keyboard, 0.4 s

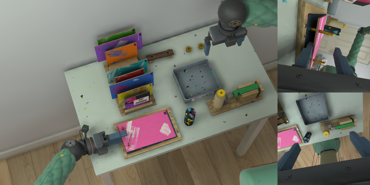R 245 1347 772, 0 100 0, 95 0 30, 110. L -120 1659 554, 93 17 33, 16 -99 5, 46. Base. Camera 1708, -3 91 41, 100 4 0

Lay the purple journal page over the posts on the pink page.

R> s1 L> a45 r9 w10 i6 e1 j2 x30
